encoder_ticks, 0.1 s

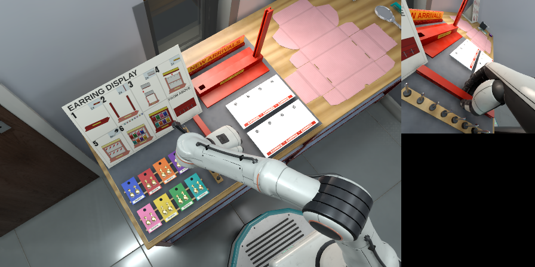R joints -25 34 96 -60 83 107, 603 109 31, -1 0 -100, 5 -100 0, 19, tips 21 45 177, 34 85 178, 9 85 178, -14 57 93, -30 56 84. Torso joints 514. Base. Camera 340 356 1096, 31 -19 -93, -52 -86 0
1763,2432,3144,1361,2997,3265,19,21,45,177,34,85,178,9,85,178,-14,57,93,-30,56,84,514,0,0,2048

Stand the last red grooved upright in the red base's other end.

1762,2433,3144,1361,2997,3265,3,26,87,160,30,64,170,8,68,170,-14,57,90,-29,57,80,514,0,0,2048
